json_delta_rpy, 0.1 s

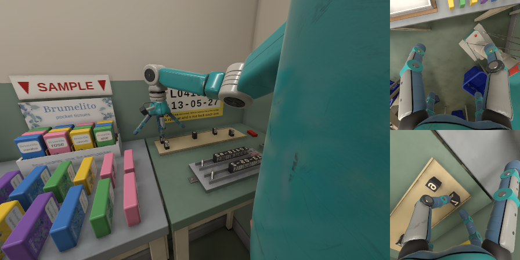R 515 -482 57, 0 1 -100, 81 -58 0, 28, tips 0 -21 123, 96 0 108, 0 21 123, -94 0 111. L 378 179 345, 0 0 -100, 0 -100 0, 126, tips 0 73 123, 73 0 123, 0 -73 123, -73 0 123. Base. Head -60 22. Camera 123 -80 284, 47 -80 -37, -86 -50 0

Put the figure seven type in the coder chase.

{"right": {"position": {"x": -0.4, "y": -0.5, "z": -3.9}}}
